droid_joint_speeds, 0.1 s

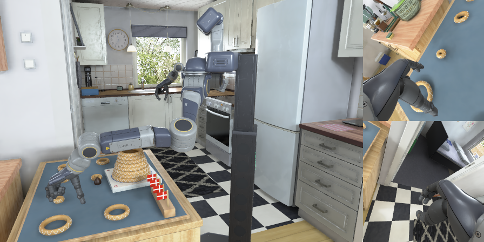R joints 86 81 -69 102 84 -75 1, 457 -385 291, 1 0 -100, 98 20 1, 23, tips 15 28 124, 24 66 125, 6 65 125, -10 40 66, -22 39 59. L joints 89 64 -78 58 83 -54 -37, 443 614 79, 0 0 -100, -100 -6 0, 96, tips 15 12 123, 24 -106 124, 7 -106 126, -10 -40 66, -22 -39 60. Torso joints 637. Base. Camera -175 1310 547, 27 -94 -22, -96 -28 -1

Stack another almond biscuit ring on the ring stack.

[0.01, -0.02, -0.02, 0.01, -0.02, 0.02, -0.01, 0.76, 0.000, 0.000, 0.000, 0.000, 0.000, 0.000, 0.000, 0.000, 0.000, 0.000, 0.000, 0.000, 0.000, 0.000, 0.000, -0.46, 0.05, 0.29, -1.14, 0.44, 0.07, -0.81, 0.00, 0.000, 0.000, 0.000, 0.000, 0.000, 0.000, 0.000, 0.000, 0.000, 0.000, 0.000, 0.000, 0.000, 0.000, 0.000, 0.011, 0.000, 0.000, 0.00]
